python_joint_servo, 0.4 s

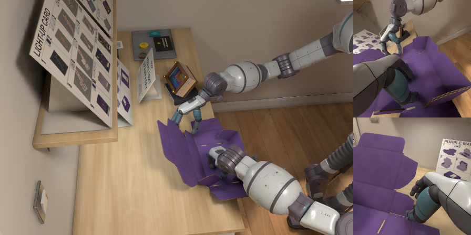R joints 39 35 -25 100 39 -50 33, 759 -177 837, 14 43 -89, 99 1 16, 50, tips 21 23 153, 30 93 155, 6 93 154. L joints 71 41 -70 99 78 -54 -29, 653 48 823, -1 -1 -100, -24 97 -1, 44, tips 22 -26 153, 30 -90 155, 5 -91 154. Torso joints 503. Base. Camera 945 945 2063, -9 -70 -71, -99 12 1
right.servo_j([0.685, 0.603, -0.437, 1.745, 0.683, -0.874, 0.585])
right.gripper.move(0.050)
right.move_thumb(0.021, 0.023, 0.153)
right.move_index(0.030, 0.093, 0.155)
right.move_middle(0.006, 0.093, 0.154)
left.servo_j([1.238, 0.713, -1.214, 1.721, 1.365, -0.942, -0.503])
left.gripper.move(0.044)
left.move_thumb(0.022, -0.026, 0.153)
left.move_index(0.030, -0.090, 0.155)
left.move_middle(0.005, -0.091, 0.154)
torso.move(0.503)
base.move(0.000, 0.000, 0.000)

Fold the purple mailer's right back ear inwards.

right.servo_j([0.562, 0.630, -0.399, 1.947, 0.591, -0.935, 0.688])
right.move_index(0.030, 0.094, 0.155)
left.servo_j([1.232, 0.713, -1.217, 1.716, 1.355, -0.936, -0.502])
left.move_thumb(0.022, -0.027, 0.154)
left.move_index(0.030, -0.091, 0.155)
